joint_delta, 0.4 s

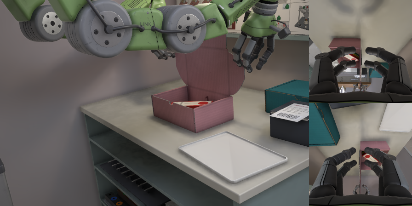R joints 3 22 48 45 140 151 -56, 608 -134 1065, 0 35 -94, -100 0 0, 20, tips 19 -18 147, 18 18 146, -18 18 147, -18 -18 146. L joints 14 28 40 44 136 155 -72, 610 243 1051, 0 -35 -93, 100 -1 0, 20, tips 18 18 131, 18 -18 131, -18 -18 131, -18 18 131. Torso joints 800. Base. Camera -110 -805 1273, 49 82 -29, 84 -53 -12

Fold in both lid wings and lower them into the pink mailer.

R432507490511464484557500t500500500i500500500m500500500r500500500 L436467519539463496552501t500500500i500500500m500500500r500500500 B500500500
